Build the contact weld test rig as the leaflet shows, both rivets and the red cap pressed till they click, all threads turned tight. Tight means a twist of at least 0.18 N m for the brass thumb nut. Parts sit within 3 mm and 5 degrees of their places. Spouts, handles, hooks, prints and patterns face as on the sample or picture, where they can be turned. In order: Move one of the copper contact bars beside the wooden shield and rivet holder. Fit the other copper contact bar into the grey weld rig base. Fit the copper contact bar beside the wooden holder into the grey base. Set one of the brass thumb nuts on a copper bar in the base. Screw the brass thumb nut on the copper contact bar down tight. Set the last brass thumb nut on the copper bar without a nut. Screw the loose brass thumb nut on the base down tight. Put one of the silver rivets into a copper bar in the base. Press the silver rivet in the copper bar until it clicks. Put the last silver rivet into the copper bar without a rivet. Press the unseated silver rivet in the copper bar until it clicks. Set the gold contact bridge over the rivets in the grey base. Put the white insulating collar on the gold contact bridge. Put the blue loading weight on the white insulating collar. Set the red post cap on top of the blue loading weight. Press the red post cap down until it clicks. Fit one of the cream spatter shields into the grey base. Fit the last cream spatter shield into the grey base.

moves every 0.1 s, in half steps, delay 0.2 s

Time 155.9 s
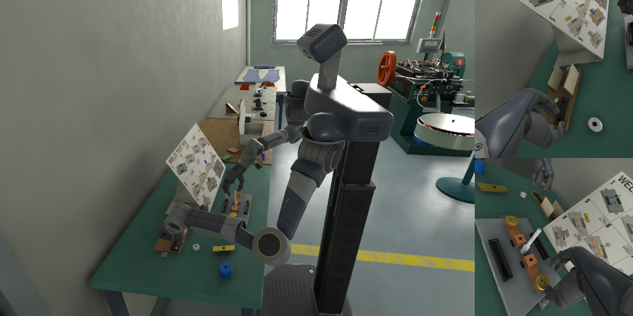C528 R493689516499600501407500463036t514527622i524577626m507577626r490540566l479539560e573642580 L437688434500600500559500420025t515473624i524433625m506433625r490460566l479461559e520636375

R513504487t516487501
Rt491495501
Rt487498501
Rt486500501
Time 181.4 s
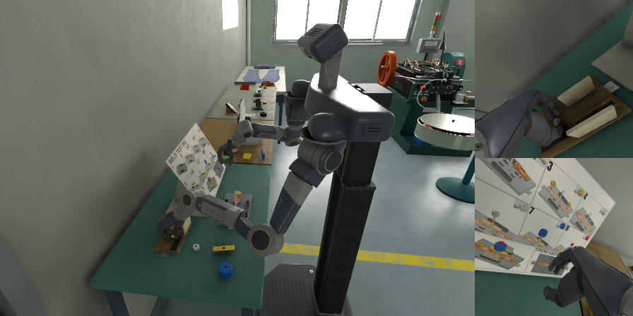C528 R481672557500600500416500555032t515524624i523570626m506570626r490540566l479539559e571645577 L430694448500600500599500485016t515469624i523437625m507439625r490460566l479461559e517647394

Li500504500m500505500
Li500504500m499500500
Li500505500
Li500505500m500499499
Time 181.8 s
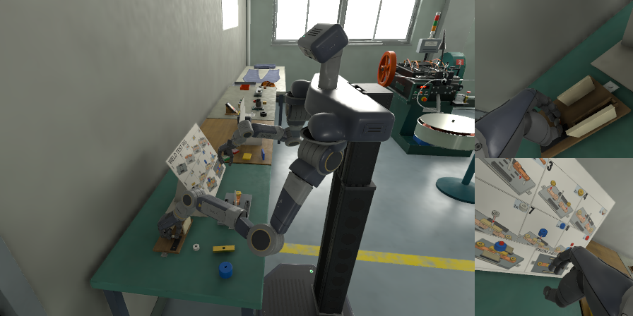C528 R481672557500600500416500555032t515524624i523570626m506570626r490540566l479539559e571645577 L430694448500600500599500485011t515469624i524442625m507444626r490460566l479461559e517647394

Li500505500
Lt501497499i500501499m500502499
Lt501493498i499501498m500503499r500500498l500499498
Li499501499r500500497l501500497
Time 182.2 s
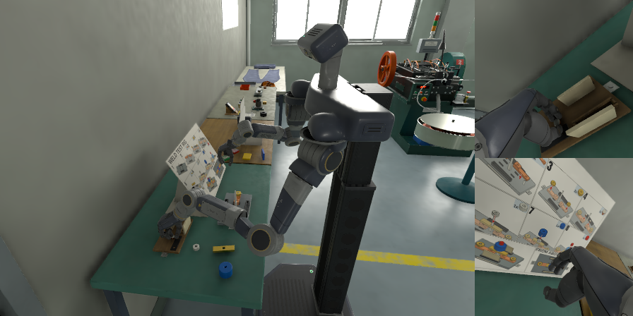C528 R481672557500600500416500555032t515524624i523570626m506570626r490540566l479539559e571645577 L430694448500600500599500485010t515469624i524446626m506443625r490460566l479461559e517647394

L501494499t501494499l501500497
L501484499r500500497l500500498e493492493
L503470497500502500500t500497500r500500497l500499498
L508460497
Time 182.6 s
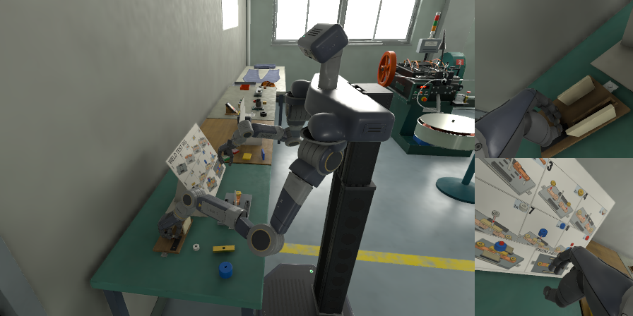C528 R481672557500600500416500555032t515524624i523570626m506570626r490540566l479539559e571645577 L430693448500600500599500485009t515467624i524444626m506443625r491460563l479461556e517647394

L520450500500506500500r499499499
L535444507500512500500
L550442518500518500500
L560446533500524500500e504494484
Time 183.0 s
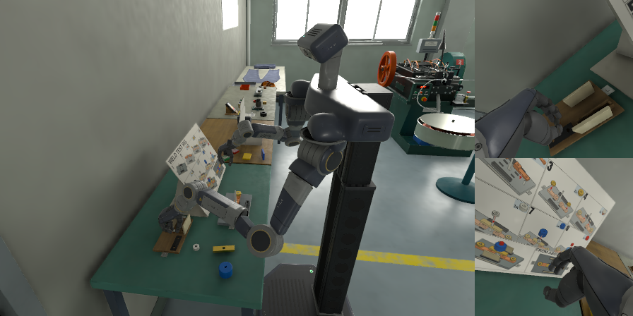C528 R481672557500600500416500555032t515524624i523570626m506570626r490540566l479539559e571645577 L433684448500600500598500482009t515468624i524445626m506444625r490460561l479460555e517646392

L567450549500530500500t500495499r500499499
L572456564500534500500
L572466575500536500500t500494499i499504499m500503500l500500499
L570474583499536499500r500499499
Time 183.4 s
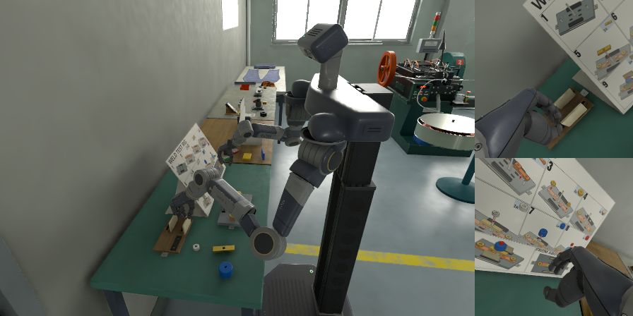C528 R481672557500600500416500555032t515524624i523570626m506570626r490540566l479539559e571645577 L446672456499600500593501463009t515468624i524445626m506444625r490459561l479460555e518645389

L569480587501536499500t501495499m500503499e469488520
L566486590501536499500i500503499
L565492591500534500500i500502499
L566498590500532500500r500500501l501500501
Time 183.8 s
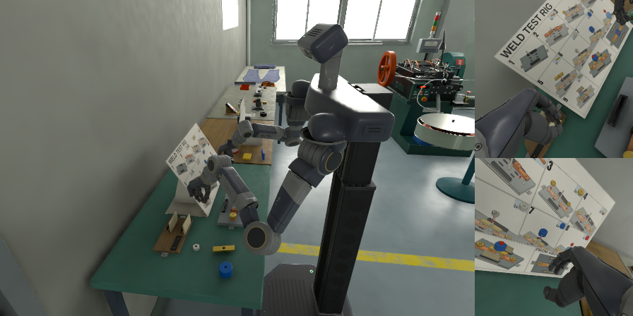C528 R481672557500600500416500555032t515524624i523570626m506570626r490540566l479539559e571645577 L461667475500600500579500439008t515468625i523445626m506444625r490458560l478460554e514644392

L568504588501530499500
L568512585501528499500e478494546
L572522578501524501500e486500543
L576532563501518501500
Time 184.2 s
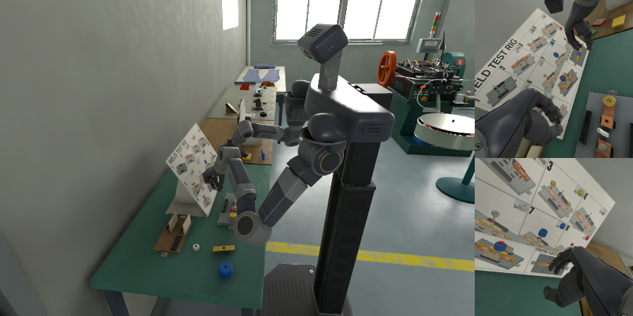C528 R481672557500600500416500555032t515524624i523570626m506570626r490540566l479539559e570645577 L475668495500600499562500422008t515468625i524445625m507444625r490458560l479460555e508643401

L570544529501506499500
L558550498501494499500
L539548480501490501500
L521540476501492501500
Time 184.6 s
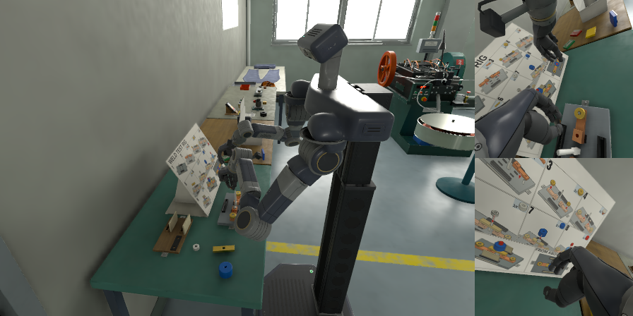C528 R481672558500600500416501555032t515524624i523570626m506570626r490540566l479539559e571645577 L490676506500600500555500416008t515468625i524445625m507444625r490458561l479460555e508646409

L510530484500494500500
L504522493
L500514497e501498496
L501508499
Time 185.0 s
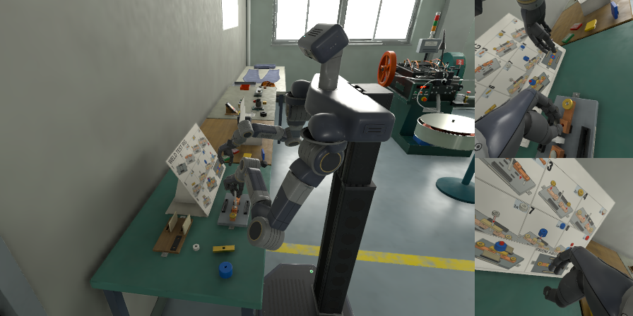C528 R481672557500600500416500555032t515524624i523570626m506570626r490540566l479539559e570645577 L495684502500600500559500420008t515468625i524445625m507444625r490458561l479460555e518652405

hold
hold
hold
hold
hold
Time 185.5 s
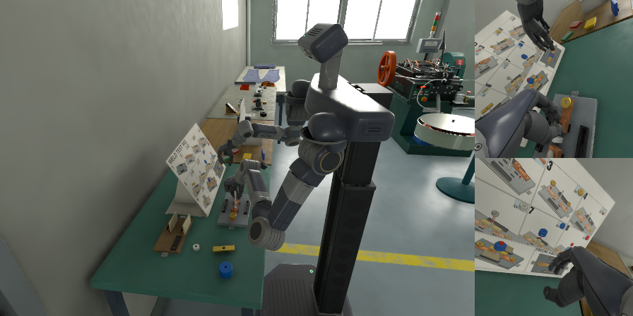C528 R481672557500600500416500555032t515524624i523570626m506570626r490540566l479539559e571645577 L494686502500600500559500420008t515468625i524445625m507444625r490458561l479460555e519652405

L501502496
L500506494
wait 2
Lt499495498
hold
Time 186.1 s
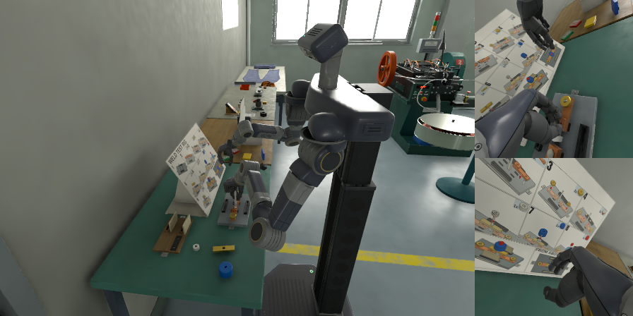C528 R481672557500600500416500555032t515524624i523570626m506570626r490540566l479539559e571645577 L494687501500600500559500420008t515468625i524445625m507444625r490458561l479460555e519652404

hold
hold
L501500499500500503500
L501502499
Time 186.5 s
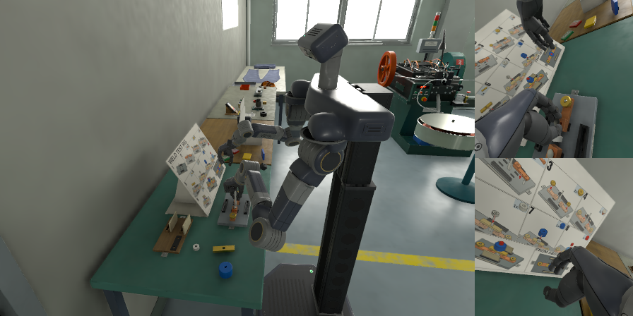C528 R481672557500600500416500555032t515524624i523570626m506570626r490540566l479539559e571645577 L494687502500600500559500420008t514468624i524445625m507444625r490458561l479460555e519652404

L503504497
L503506497
L501504499
L501502499
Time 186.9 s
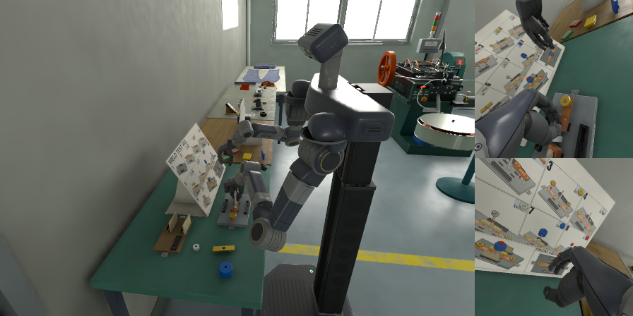C528 R481672557500600500416500555032t515524624i523570626m506570626r490540566l479539559e571645577 L494687501499600500559501420008t514468624i524445625m507444625r490458561l479460555e520653404

hold
L501500499t501495499
hold
hold
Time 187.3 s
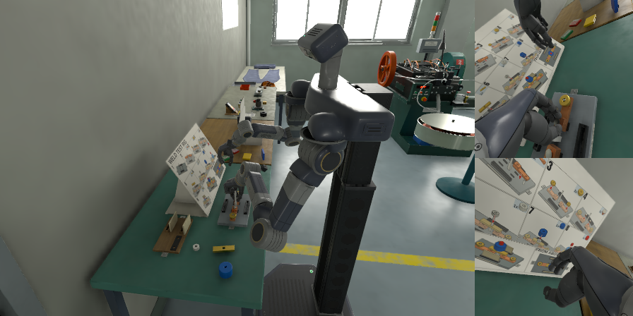C528 R481672557500600500416500555032t515524624i523570626m506570626r490540566l479539559e571645577 L494688501499600500559501420008t514468624i524445625m507444625r490458561l479460555e520653404

Lt501496499i500501500
Lt500499500m500501500
Lt500501500i500499500m500499500
Lt499502500i500498500m500498500
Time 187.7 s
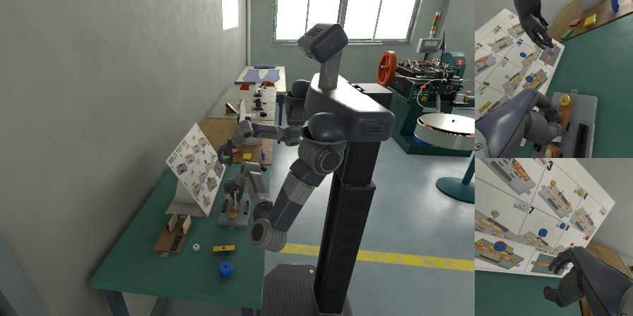C528 R481672557500600500416500555032t515524624i523570626m506570626r490540566l479539559e571645577 L494688502499600500559501420009t515468624i524445626m507444625r490458561l479460555e520653404

Lt500503500i500496500m500496500
Lt500504500i500495500m500495500
Lt500504500i500491500m500492500r500500502l500500502
Lt500501500
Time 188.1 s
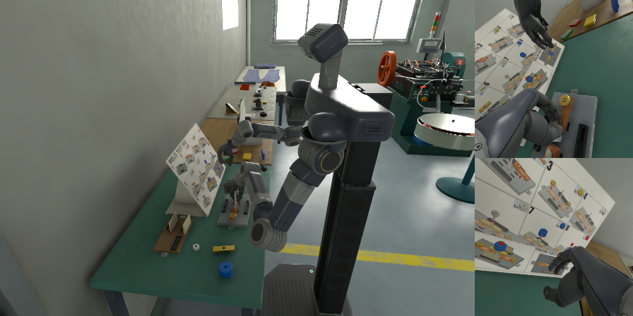C528 R481672557500600500416500555032t515524624i523570626m506570626r490540566l479539559e571645577 L494688502499600500559501420015t515471624i524442626m507441625r490458561l479460555e520653404

Ll500500503
Lr500500502
hold
Lr500500502l500501501
Lr500501501
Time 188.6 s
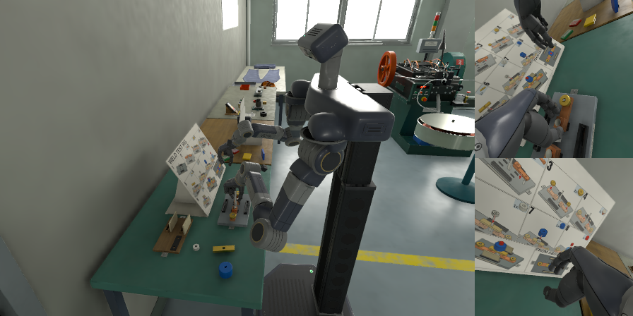C528 R481672557500600500416500555032t515524624i523570626m506570626r490540566l479539559e571645577 L494688502499600500559501420024t515473624i524434626m507434625r490458563l479460558e520653404

L501498499r500501501l500501501
Lr500501501
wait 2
L503490497r500500501
L500484500
L490488513
L480496523500500497500
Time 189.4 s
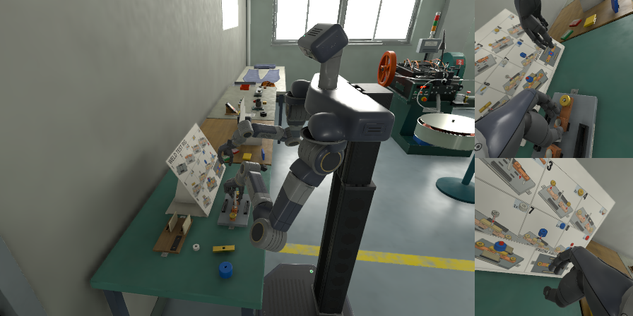C528 R481672557500600500416500555032t515524624i523570626m506570626r490540566l479539559e571645577 L494687501499600500559500420024t515473624i524434626m507434625r490460566l478461559e520653404

L486502517
L497504506
L504504499
L503506497
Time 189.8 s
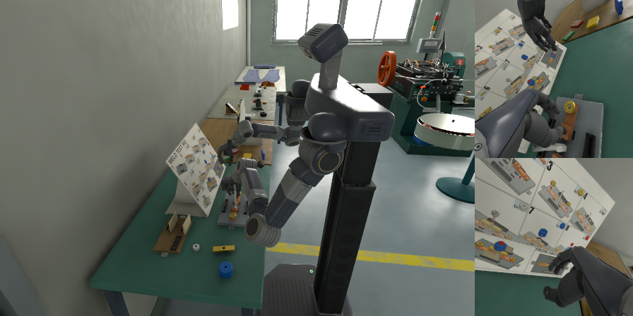C528 R481672558500600500416500555032t515524624i523570626m506570626r490540566l479539559e571645577 L491686505500600499559499420024t515473624i524434626m507434625r490460566l478461559e516651407

L501508499
L501512499
L500518500
L499524499t501500500
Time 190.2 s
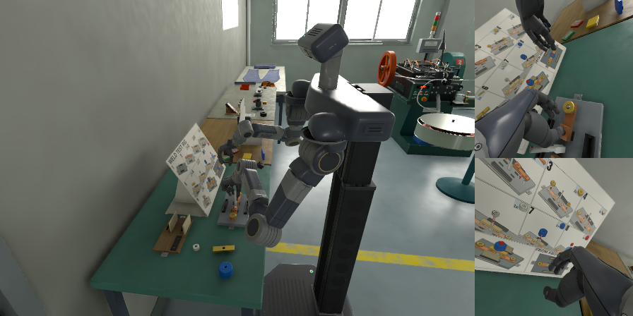C528 R481672557500600500416500555032t515524624i523570626m506570626r490540566l479539559e571645577 L491687505500600500559500420024t515473624i524434626m507434625r490460566l478461559e517651407

L499532499
L499538499
L499540499t501498501
L500544497
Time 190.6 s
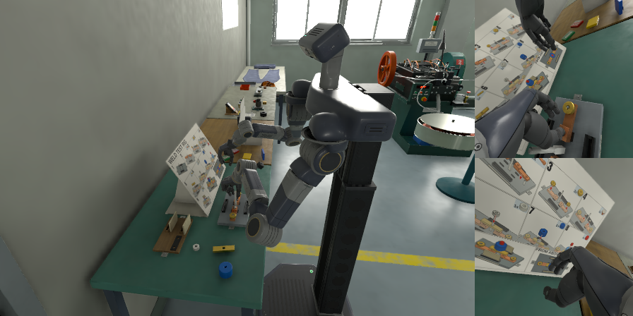C528 R481672557500600500416500555032t515524624i523570626m506570626r490540566l479539559e570645577 L491688506500600500559500420026t514474624i524434626m507434625r490460566l478461559e516651408

L500544497t502497501
Lt502496501
hold
Lt503496501
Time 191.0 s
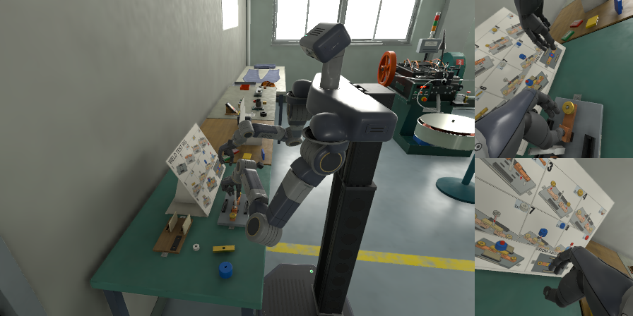C528 R482672557500600500416500555032t515524624i523570626m506570626r490540566l479539559e571645577 L491688506501600500559499419026t514475624i524434626m507434625r490460566l478461559e516651408

hold
L499530496t503495501e514508489
L500518494e510506490
L500504497t503496501e510506490
L501490499t503500501i499497500m500497500e506502494
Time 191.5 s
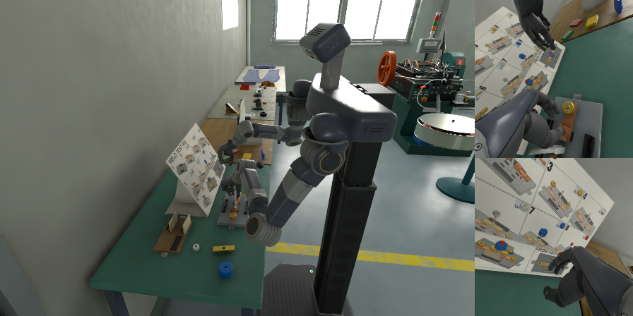C528 R482672557500600500416500555032t515524624i523570626m506570626r490540566l479539559e570645577 L492688505501600499559498419024t514473624i524434626m507434625r490460566l478461559e515651408

L499480501504502504500t502504500i499494500m500494500e497496497
L493474507503504503500t499506499
L472476520501508501500t498506499
L452482523500514500500
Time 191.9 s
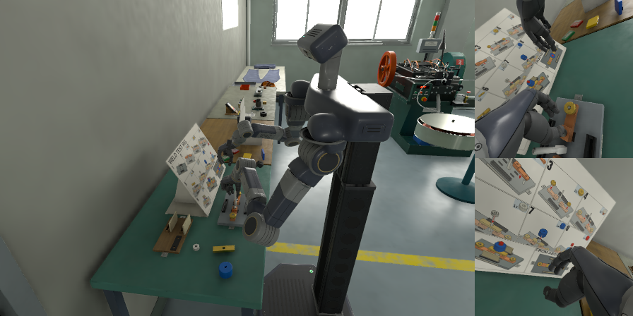C528 R481672558500600500416501555032t515524624i523570626m506570626r490540566l479539559e570645577 L491686506500600499559499419027t517472626i523431626m507431625r490460566l478461559e515651408

L450498482
L459514430e522502440
L478516400503502500500e546512416
L493512390501506501500e557510413
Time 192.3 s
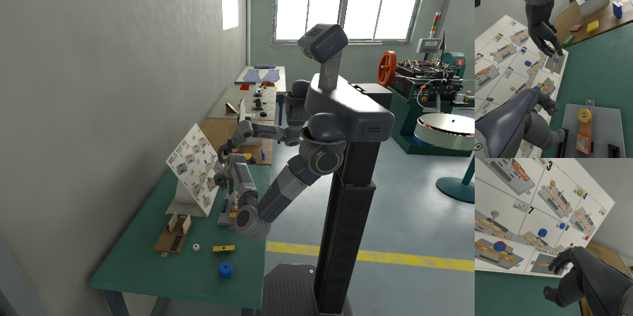C528 R481672558500600500416500555032t515524624i523570626m506570626r490540566l479539559e570645577 L482682507500600499553499415035t516478625i523428626m507428625r490459566l478461559e509646409

L501508390500510500500e560502416
L503504391500512500500e556490417
L504500390499516499500
L506498388499520499500
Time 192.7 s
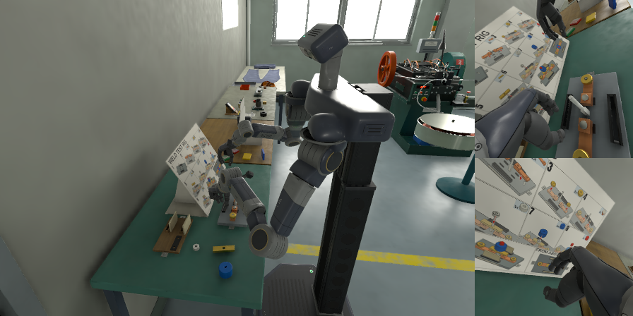C528 R481672557500600500416500555032t515524624i523570626m506570626r490540566l479539559e571645577 L479685484500600501549501413036t516478625i523428626m507428625r490459566l478461559e521648390

L507496390499524499500
L508494388499528499500
L509496391499532499500
L509498397499532499500
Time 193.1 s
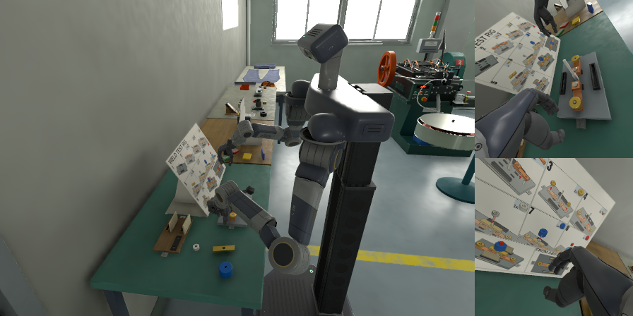C528 R481672557500600500416500555032t515524624i523570626m506570626r490540566l479539559e570645577 L480685461500600501536501407036t516478625i523428626m507428625r490459566l478461559e532642373

L509506414499530499500
L505514435500524500500
L502522460500516500500
L503524480497508500500
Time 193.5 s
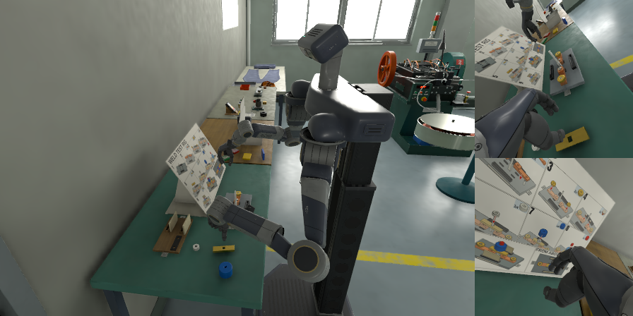C528 R481672557500600500416500555032t515524624i523570626m506570626r490540566l479539559e570645577 L482685439500600501514501401036t516478625i523428626m507428625r490459566l478461559e541635363

L503518494497504500500
L501510499
hold
hold
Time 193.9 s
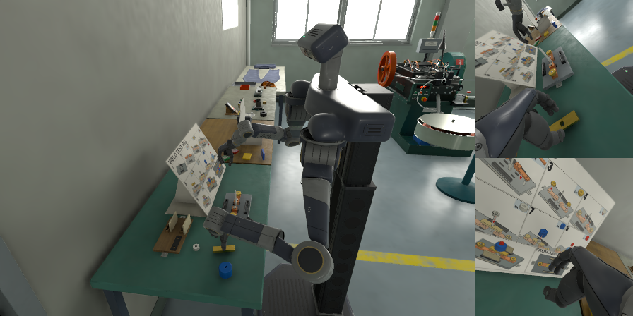C528 R481672557500600500416500555032t515524624i523570626m506570626r490540566l479539559e570645577 L482689433500600500506500400036t516478625i523428626m507428625r490460566l478461559e543635362

hold
L501506501e496496499
L500512500500502500500
L501522499
L501530499t499494500i500505500m500505500
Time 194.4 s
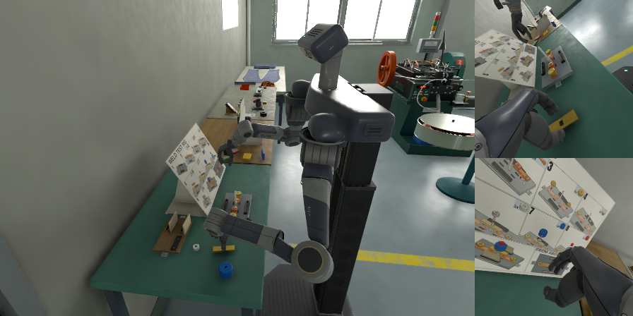C528 R481672557500600500416500555032t515524624i523570626m506570626r490540566l479539559e570645577 L482691433500600500506500400036t516478625i523428626m507428625r490460566l478461559e542635362

L501524499t499493500i500506500
L503514500i500506500m500505500
Lt500494500i500506500m500506500
Lt500495500i500506500m500505500
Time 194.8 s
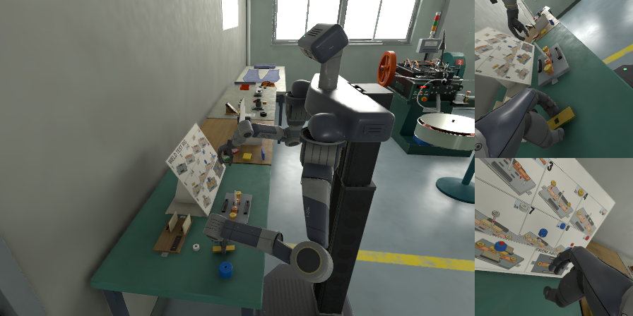C528 R481672557500600500416500555032t515524624i523570626m506570626r490540566l479539559e570645577 L482696433500600500505500400028t515474625i523432626m507431626r490460566l478461559e543636364

Lt500495500i500502500m500506500
Lt501495499i500503499m500502499
Lt501488496i499506497m499504497r500500498l501499498
Lt502482494i499509497m499507496r500500497
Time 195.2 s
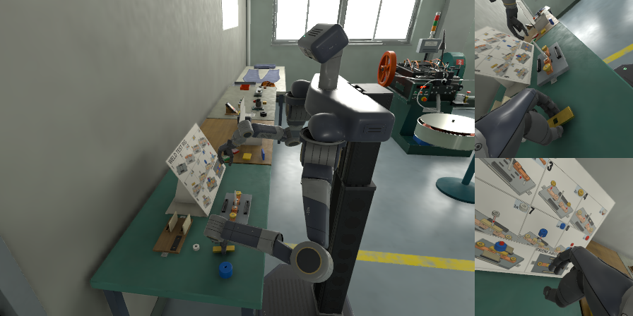C528 R481672557500600500416500555032t515524624i523570626m506570626r490540566l479539559e570645577 L482697433500600500505500400020t515471625i524436626m507436626r490459566l478461559e543637364

Lt502482494i499510497m499508497l501499497
Lm500509497r500500497
Lr500500497l500500498
L501492501r500500497l500500498
